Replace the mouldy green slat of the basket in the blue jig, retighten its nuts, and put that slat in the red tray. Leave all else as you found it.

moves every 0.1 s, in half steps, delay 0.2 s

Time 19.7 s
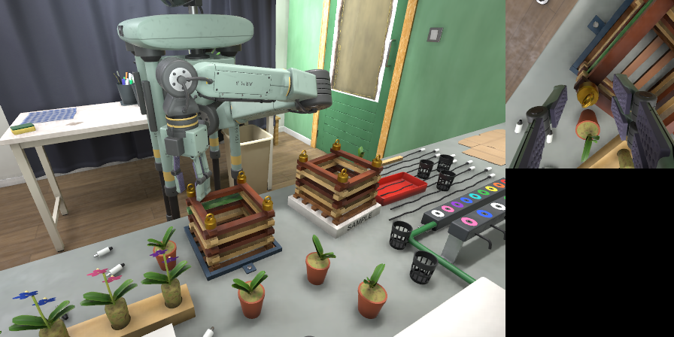C528 R465588389501600500592499462045e540544436

R496498500500500502477
hold
R500500500500500500500
hold
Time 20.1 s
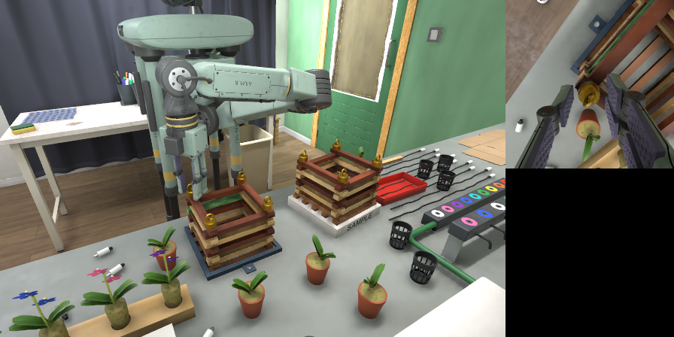C528 R465587389500600500592500462035e540544436

hold
hold
hold
hold
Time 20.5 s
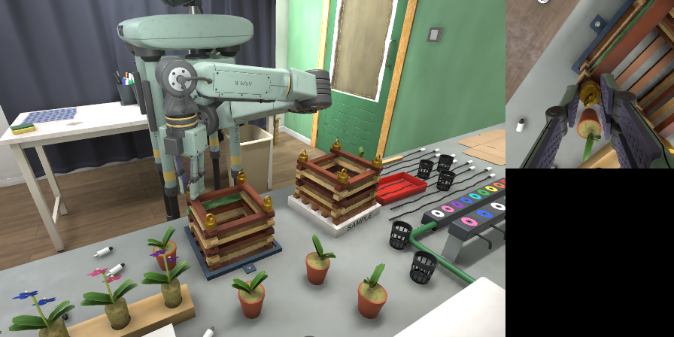C528 R465587389500600500592500462022e540544436

R500500500500492500500
R500500500500452500500
R500500500500404500500
R500500500500380500500e494462521
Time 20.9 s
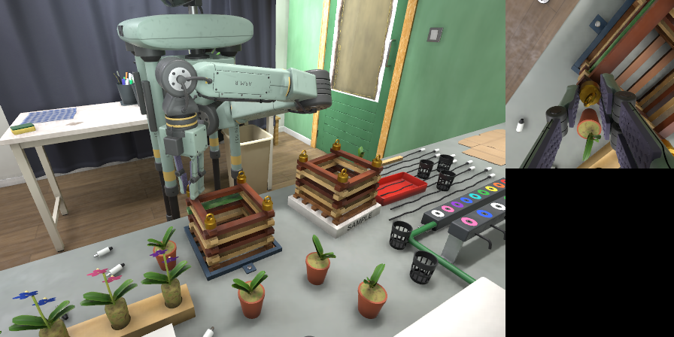C528 R465587389500600500593500463022e540544436

R500500500500374500500e497478512
R500500500500376500500e498494502
R500500500500374500500e502504498
R500500500500372500500e498496502
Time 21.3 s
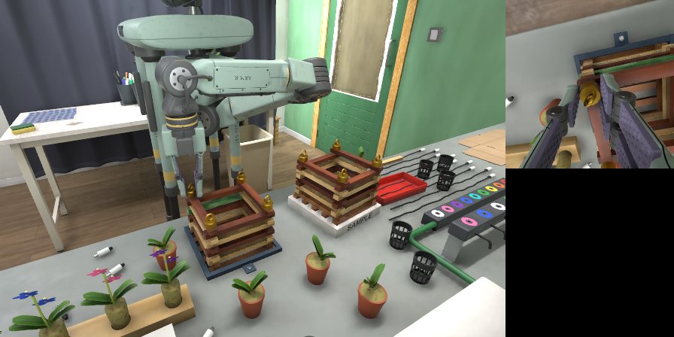C528 R465587389500600500593500536022e539537440

R500500500500372500500e498494502
R500500500500376500500e500500500
R500500500500376502500e502502502
R500500500500372502500e500500502
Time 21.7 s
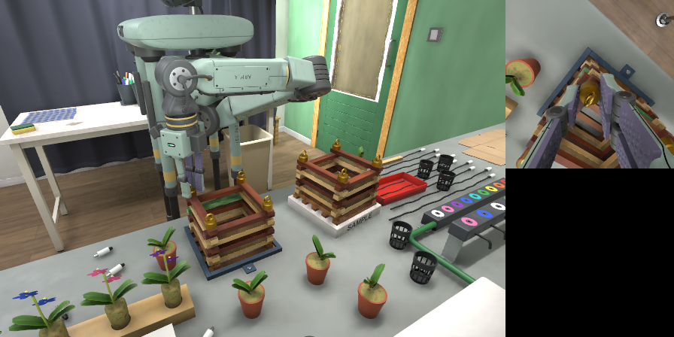C528 R465587389500600500531500595022e539536440

R500500500500374500500e502504498
R500500500500374500500e502506496
R500500500500376500500e500498500
R500500500500374500500e500502500
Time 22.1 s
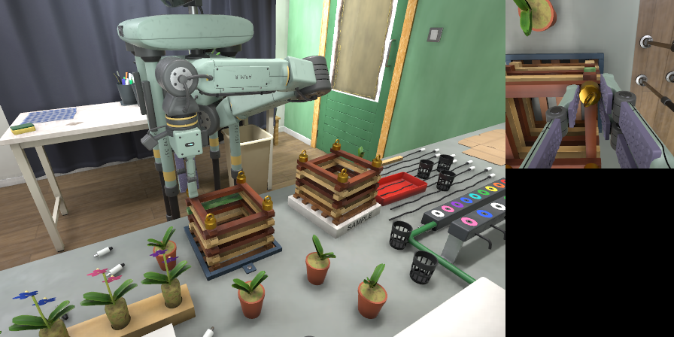C528 R465587389500600500446500584022e539537440

R500500500500374500500e502506498
R500500498500374500500e498494502
R500500500500376500500e500494504
R500500500500374500500e500498502
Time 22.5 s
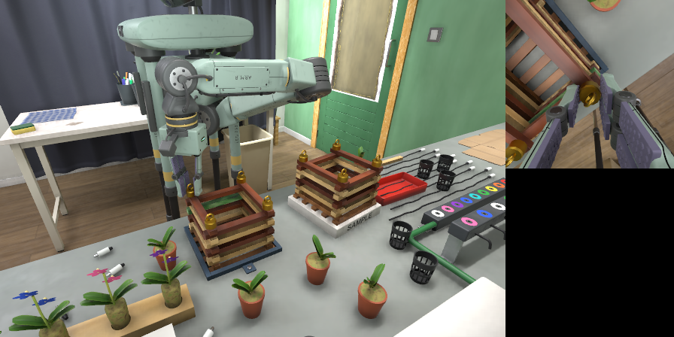C528 R465587389500600500401500512022e539538439

R500500500500374500500e500498502
R500500500500374500500e502502500
R502500500500374500500e502504500
R502500500500376500500e500494504
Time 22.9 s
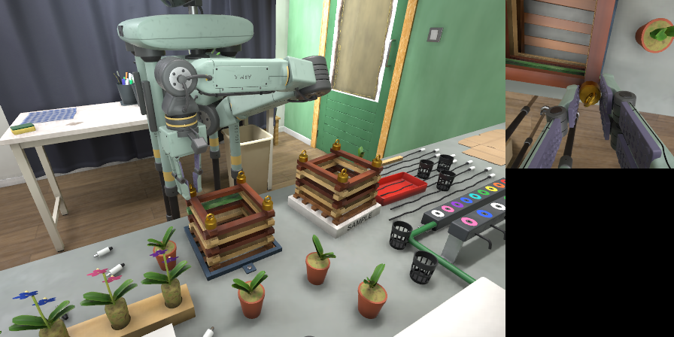C528 R465587389500600500428500431022e539536440

R500500500500382500510
R500500500500424500500
R500500500500468500500
hold
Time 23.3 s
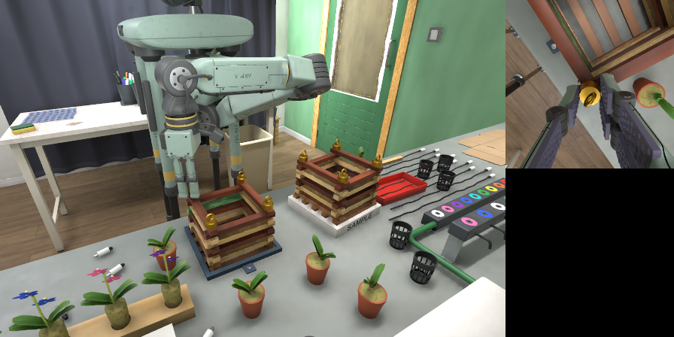C528 R465587389500600500506500400022e538534441

R500500500
hold
hold
R500500500500550500500e509534483
R500500500500598500500
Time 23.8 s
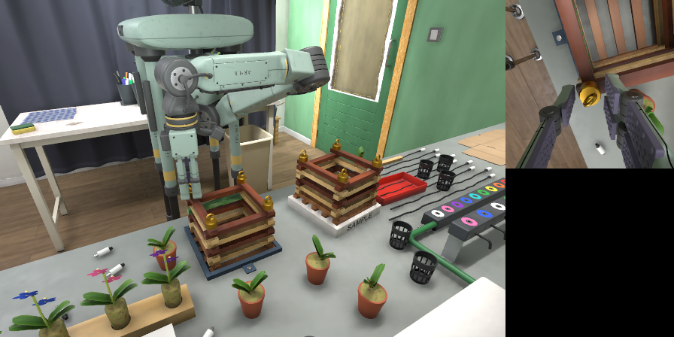C528 R465587389500600500520500402032e538532442

R500502500500624500500
R500500500500624500500e510564467
R500500500500622500500e504538480
R500500498500624500500e501514492
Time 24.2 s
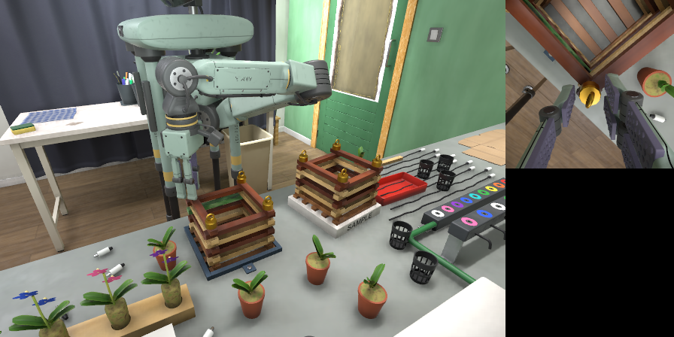C528 R465587389500600500466500406032e540540438

R500500500500622500500e500500500
R500500500500626500500e500498502
R500500500500624500500e500500500
R500500500498624500500e500498502
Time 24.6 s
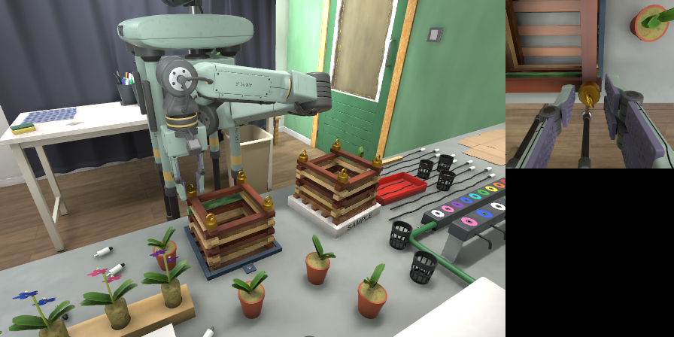C528 R465587389500600500406500465032e540546435

R500500500498624500500e500500500
R500500500500626500500e500502498
R500500500500624500500e498496500
R500500500500626500500e500500500
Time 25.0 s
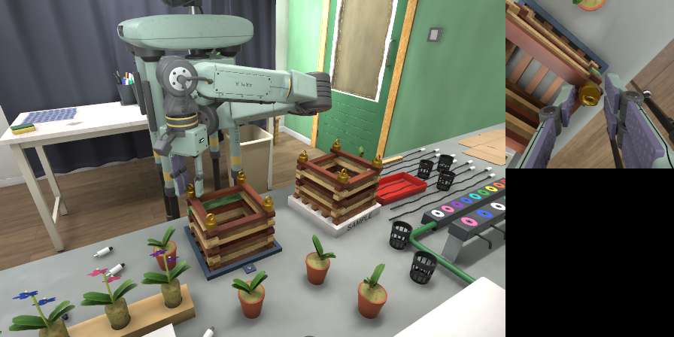C528 R465587389500600500413500549032e540545436

R500500500500624500500e500500500
R498500500500624500500e500502498
R500500498500624500500e500502498
R500500500500622500500e500498502
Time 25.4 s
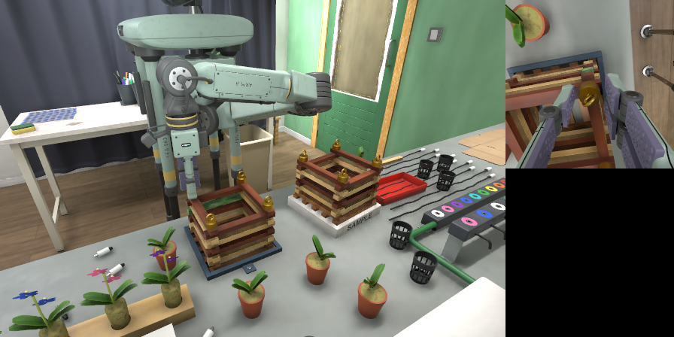C528 R465587389500600500482500598032e540546435

R500500500500622500500e500500500
R500500500500622500500e500502498
R500500500500622500500e500496502
R500502500500624500500e500500500
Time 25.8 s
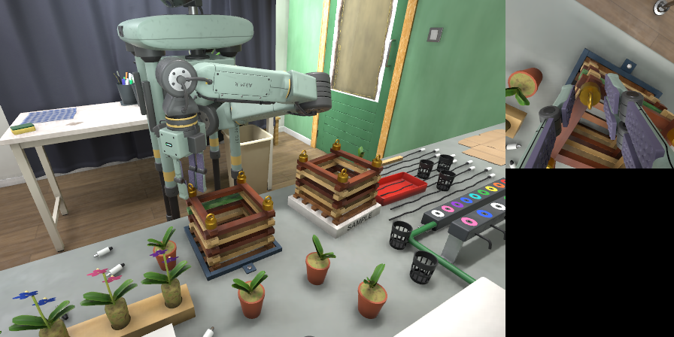C528 R465587389500600500564500577032e540546435

R500500502500624500500e500502500
R498500500500626500500e500492504
R500500500500624500500e502506498
R500498500500616500486
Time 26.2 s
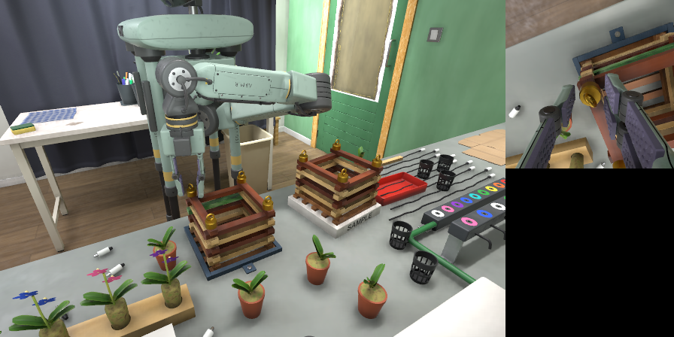C528 R465587389500600500600500502032e540546435

R500500500500576500500
R500500500500524500500
R500500500500456500500
R500500500500406500500
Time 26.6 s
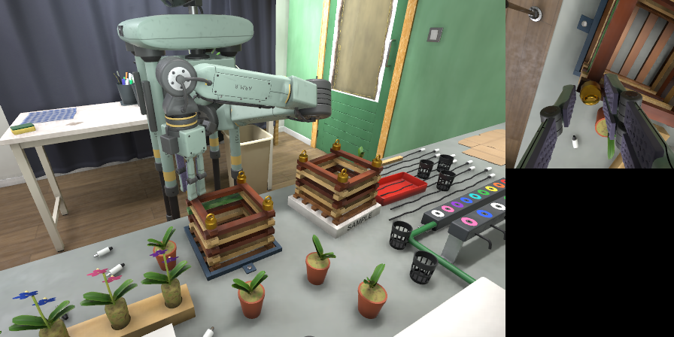C528 R465587389500600500574500433028e540550433

R500500500500380500500e494436533
R500500500500374500500
R500500500500374500500e494458523
R500500500500374500500e495480510
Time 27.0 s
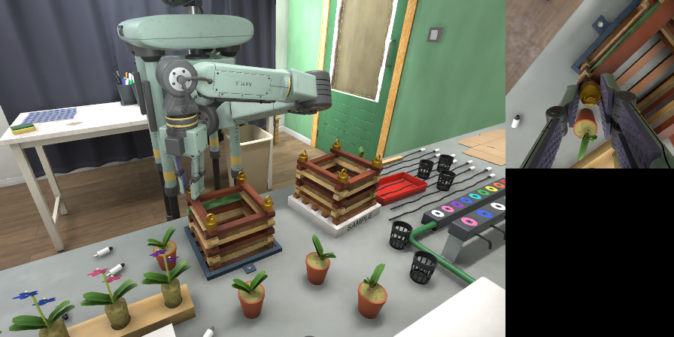C528 R465587389500600500598500478022e540543437

R500500500500374500500e498494502
R500500500500374500500e500504496
R500500500500376500500e500506496
R500500500500374500500e498498500
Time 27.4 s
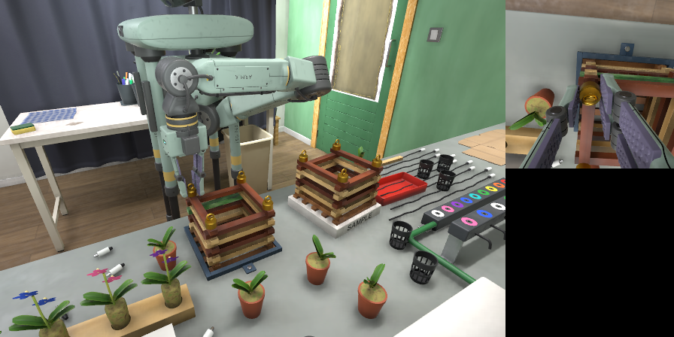C528 R465587389500600500578500562022e539537440

R500500500500376500500e500502498
R500500500500376500500e502506496
R500500500500376502500e500500500
R500500500500374502500e500500502
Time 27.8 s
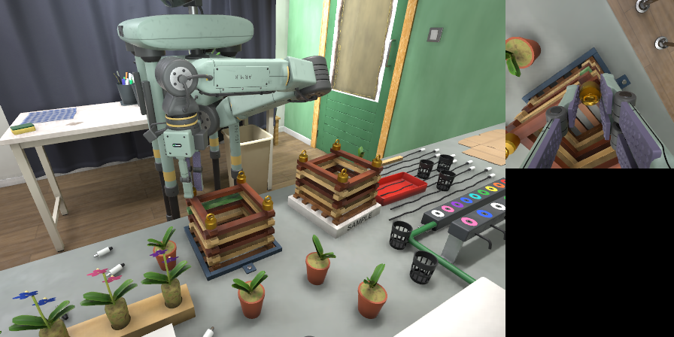C528 R465587389500600500502500600022e539537440

R500500500500372500500e498496502
R500500500500372500500e498494502
R500500500500374500500e500498500
R500500500500376500500e502504498
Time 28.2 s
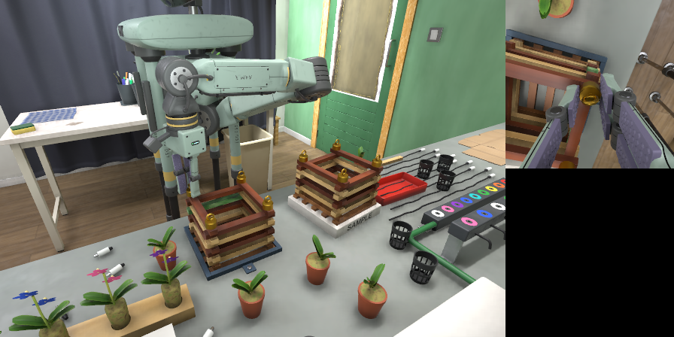C528 R465587389500600500424500565022e539537440

R500500500500374500500e500498502
R500500500500376502500e500500502
R500500500500374502500e502508498
R500500500500374500500e502504498
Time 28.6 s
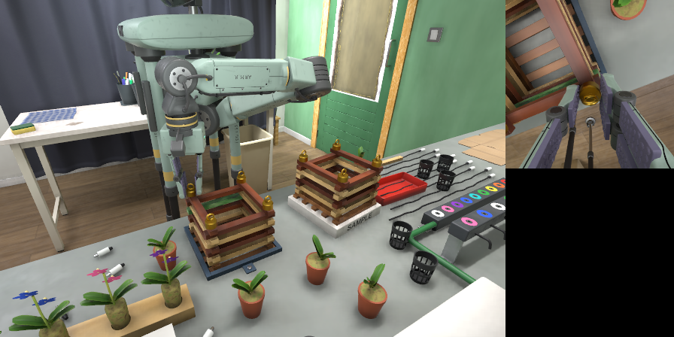C528 R465587389500600500401500483022e539537440

R500500500500376500500e498496502
R500500500500374500500e498494502
R500500500500374500500e496486506
R500500500500380500510
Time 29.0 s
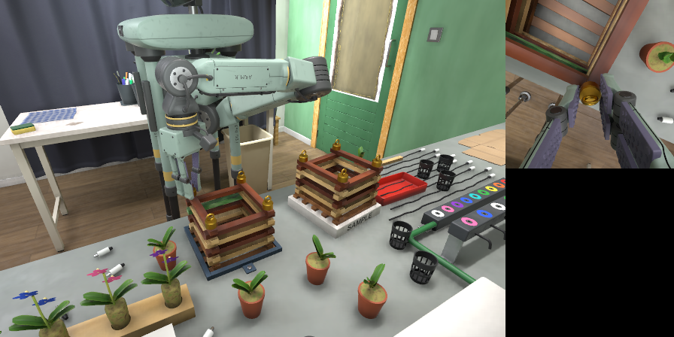C528 R465587389500600500450500413022e539537440

R500500500500424500500
hold
R500500500500496500500
hold
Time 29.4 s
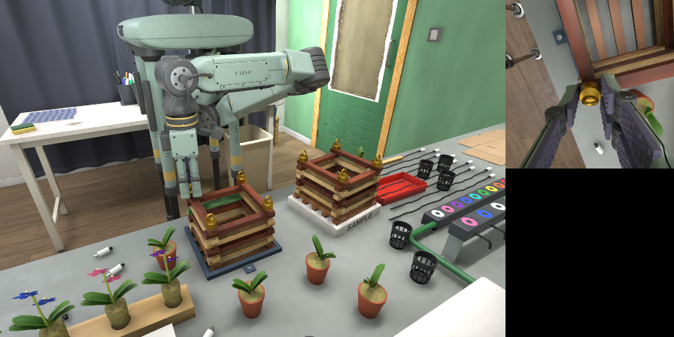C528 R465587389500600500525500403026e538531443

hold
R500500500500550500500e509534483
R500500500500598500500
R500500500500622500500
